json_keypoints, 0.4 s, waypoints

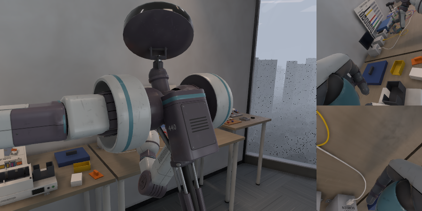R 771 -153 944, 97 19 -15, -22 50 -84, 9, tips 21 37 154, 23 79 154, 9 54 93. L 595 493 1086, 14 -10 -98, -60 78 -17, 9, tips 24 -38 133, 26 -80 135, 9 -54 93. Base. Camera -512 436 1425, 81 -56 -18, -57 -82 0
{"right": {"points": [654.0, -175.6, 961.4, 773.8, -160.2, 956.2, 767.3, -145.7, 931.6], "thumb": [21.3, 37.1, 153.5], "index": [23.5, 79.3, 154.5], "middle": [8.5, 54.3, 93.0]}, "left": {"points": [577.7, 505.7, 1203.8, 586.3, 504.6, 1083.3, 603.7, 482.0, 1088.2], "thumb": [24.3, -37.6, 133.3], "index": [26.2, -79.6, 135.2], "middle": [8.8, -54.4, 92.8]}, "base": [0.0, 0.0, 0.000]}

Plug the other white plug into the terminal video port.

{"right": {"points": [654.1, -176.2, 961.2, 773.9, -160.8, 956.0, 767.4, -146.4, 931.6], "thumb": [21.2, 37.4, 153.5], "index": [23.3, 79.6, 154.7], "middle": [8.5, 54.3, 92.8]}, "left": {"points": [577.8, 504.8, 1204.3, 586.3, 503.8, 1083.8, 603.8, 481.1, 1088.7], "thumb": [24.4, -37.0, 133.5], "index": [25.7, -80.0, 135.0], "middle": [8.8, -54.4, 92.9]}, "base": [0.0, -18.1, 0.000]}
